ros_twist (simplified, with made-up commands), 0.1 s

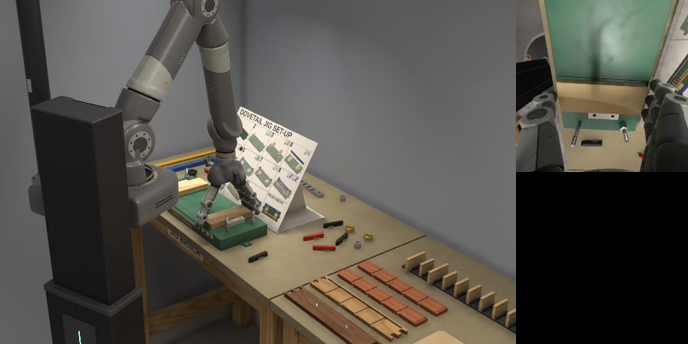R 412 -62 63, 0 -1 -100, 93 -38 0, 152, tips 0 -93 176, 30 90 178, 0 90 178, -30 90 178. Base. Camera -1190 -1150 1053, 78 48 -40, 52 -85 0

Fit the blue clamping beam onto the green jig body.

twist: {linear: {x: 0.000, y: 0.000, z: 0.060}, angular: {x: 0.00, y: 0.00, z: 0.00}}
gripper: {position: 0.152}
thumb: {thumb_x: 0.000, thumb_y: 0.000, thumb_z: 0.000}
index: {index_x: 0.000, index_y: 0.000, index_z: 0.000}
middle: {middle_x: 0.000, middle_y: 0.000, middle_z: 0.000}
ring: {ring_x: 0.000, ring_y: 0.000, ring_z: 0.000}
cmd_vel: {linear: {x: 0.000, y: 0.000}, angular: {z: 0.00}}
